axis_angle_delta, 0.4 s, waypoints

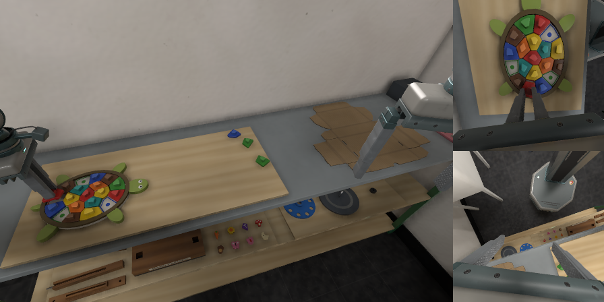R 440 -241 263, 0 0 -100, 0 100 0, 128. L 384 581 58, 0 0 -100, -84 -54 0, 18. Base. Camera 134 18 573, 69 14 -71, 20 -98 0

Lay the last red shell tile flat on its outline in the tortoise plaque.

right position: -0.1 0.0 0.0; rotation: 0.70 -0.70 0.13 0.1
left position: 0.1 -0.1 -0.2; rotation: -0.19 -0.85 -0.49 0.2; gripper: 0.0
base: 0.0 0.0 0.0
